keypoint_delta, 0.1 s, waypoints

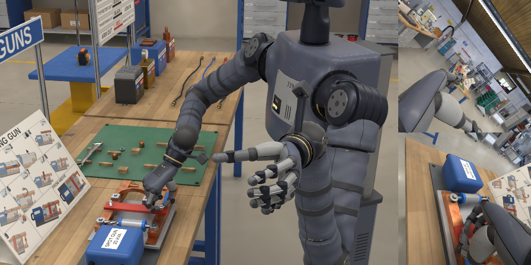R -114 818 1288, 0 100 -1, -79 0 -62, 5, tips 18 32 106, 18 60 108, 6 45 62, -10 43 56, -22 42 51. L 53 371 690, -92 -4 -40, -40 11 91, 96, tips 15 12 123, 21 -106 124, 4 -106 125, -13 -107 122, -28 -104 102. Base. Camera 872, 0 41 91, 100 1 0

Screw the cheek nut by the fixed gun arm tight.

R502500499499499488499499517t501505497i502491496m500500500r500499500l500500500 L500500500 B500500501
